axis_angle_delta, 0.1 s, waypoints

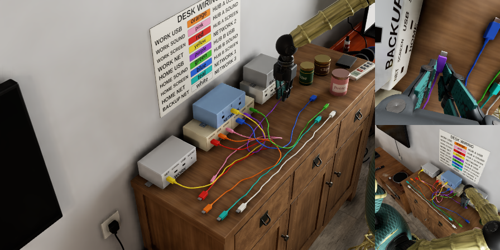R 681 -228 58, 0 0 -100, -100 -4 0, 15. Camera -136 1241 1211, 54 -57 -62, -76 -65 -6

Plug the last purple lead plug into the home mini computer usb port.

position: -0.2 -2.0 0.8; rotation: 0.01 0.00 1.00 23.6; gripper: 0.0
